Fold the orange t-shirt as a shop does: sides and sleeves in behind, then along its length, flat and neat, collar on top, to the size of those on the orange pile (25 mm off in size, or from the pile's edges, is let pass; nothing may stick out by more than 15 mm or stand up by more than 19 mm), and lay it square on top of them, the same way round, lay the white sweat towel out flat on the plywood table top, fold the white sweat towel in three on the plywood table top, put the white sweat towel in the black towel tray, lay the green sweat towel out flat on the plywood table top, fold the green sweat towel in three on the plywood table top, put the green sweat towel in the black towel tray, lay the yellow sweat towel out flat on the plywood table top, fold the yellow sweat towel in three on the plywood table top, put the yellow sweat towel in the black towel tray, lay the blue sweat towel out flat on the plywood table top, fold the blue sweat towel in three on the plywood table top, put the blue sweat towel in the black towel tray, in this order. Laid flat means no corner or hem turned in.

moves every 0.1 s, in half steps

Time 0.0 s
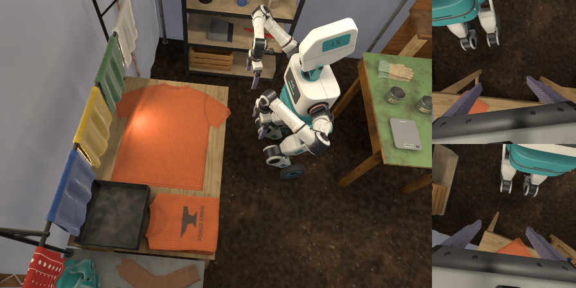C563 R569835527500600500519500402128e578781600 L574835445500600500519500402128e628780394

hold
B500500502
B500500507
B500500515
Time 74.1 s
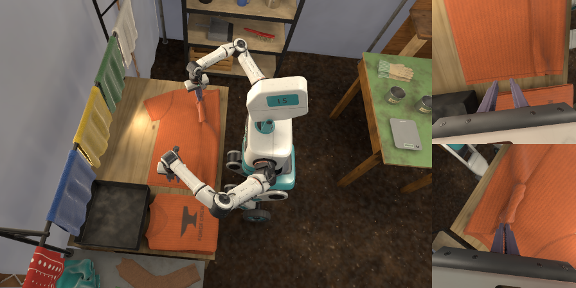C563 R494858502511599500410510458004e545796548 L465857373500600500600500493033e521787323

R482534503500496511500
R484532502500496511500
R484530502499496509500e503504503
R486530502501498508500
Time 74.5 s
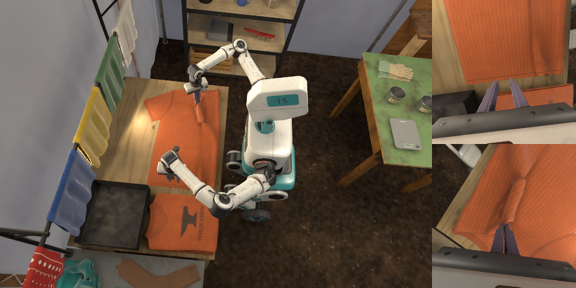C563 R490865503504600500410503456004e546798550 L466857373500600500600500493033e521787323

R487526499501498508500
R489524500500498506500
R492514501
hold
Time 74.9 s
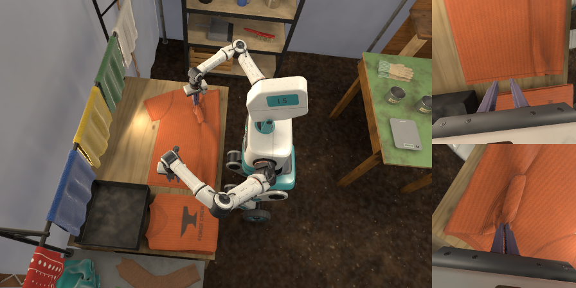C563 R488869503500600500411500455004e546800550 L466857373500600500600500493033e521787323

hold
hold
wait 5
R504488500500502500500
R508474499500504500500
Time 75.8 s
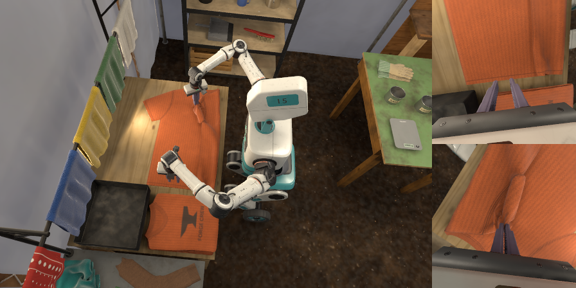C563 R489867503500600500410500456004e546800550 L465857373500600500600500493033e521787323

R510466498498506501500
R512464497500508500500
R514460498500508500500
R516458496500508500500
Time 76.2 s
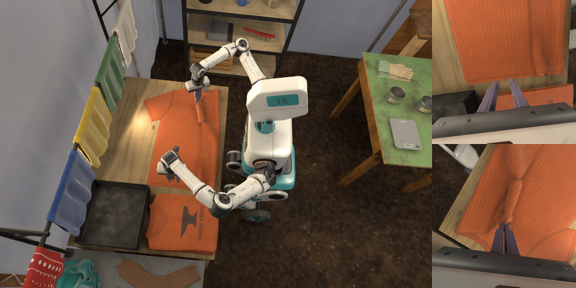C563 R491859502500600500408500461004e548797551 L465857373500600500600500493033e521787323

R520456496500510500500
R523456497500510500500
R526454496499512498500
R530452494500514496500e511476496
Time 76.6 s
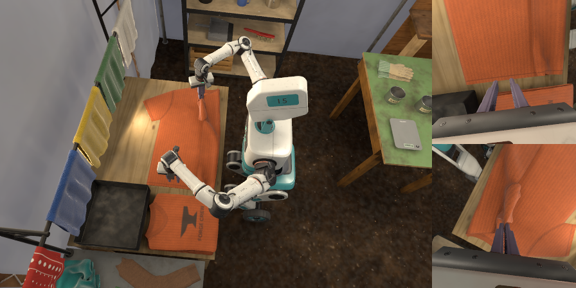C563 R497849501500600500405500469004e551795551 L466857373500600500600500493033e521787323

R532450494501514493500
R536450494501516493500
R541452494500516494500
R545454493500516494500
